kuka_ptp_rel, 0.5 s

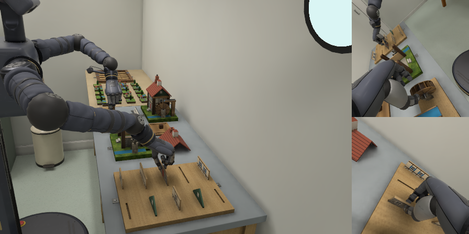R joints 101 80 -124 110 44 -42 65, 516 -419 908, 6 0 -100, 98 -17 6, 0, tips 15 36 124, 16 52 126, 7 44 72, -10 40 63, -21 39 57. L joints 95 45 -105 115 110 -46 -36, 416 65 973, 0 0 -100, 9 100 0, 22, tips 16 -21 125, 15 -73 126, 6 -43 74, -10 -40 66, -21 -39 59. Torso joints 715. Base. Camera 163 -1264 1499, 39 84 -39, 92 -39 6

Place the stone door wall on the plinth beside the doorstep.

R: PTP_REL {A1 3.59, A2 1.73, A3 3.21, A4 3.63, A5 5.19, A6 -5.98, A7 -4.29}
R: SET_middle({middle_x 0.0, middle_y 0.1, middle_z -2.6})
R: SET_ring({ring_x 0.0, ring_y 1.0, ring_z -1.4})
R: SET_little({little_x -0.2, little_y 1.1, little_z -1.3})
L: PTP_REL {A1 -0.04, A2 0.04, A3 0.01, A4 -0.04, A5 0.05, A6 -0.02, A7 -0.10}
